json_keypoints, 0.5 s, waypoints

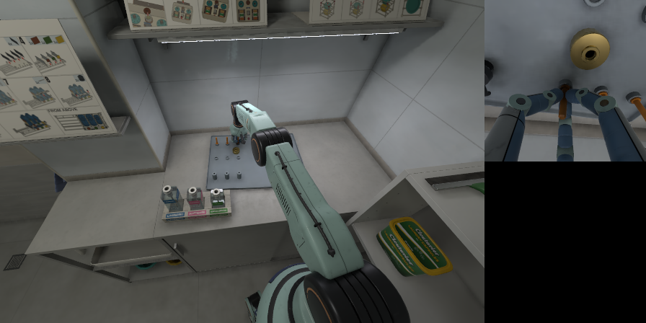R 764 -76 858, 26 -3 -96, 57 81 13, 4, tips 0 -12 146, 8 5 146, -8 5 146. Base. Camera 41 182 1561, 61 -24 -76, -37 -93 0
{"arm": {"points": [732.4, -72.4, 973.7, 757.1, -85.6, 856.4, 770.8, -66.0, 859.6], "thumb": [0.0, -11.9, 145.9], "index": [7.8, 4.6, 146.2], "middle": [-7.9, 4.6, 146.2]}, "base": [0.0, 0.0, 0.000]}

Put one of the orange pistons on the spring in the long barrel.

{"arm": {"points": [705.7, -35.4, 1104.0, 730.4, -44.1, 986.5, 739.2, -26.3, 988.7], "thumb": [0.0, -3.7, 142.3], "index": [-2.6, -1.2, 139.8], "middle": [2.2, -1.2, 140.5]}, "base": [-0.1, 0.2, 0.000]}
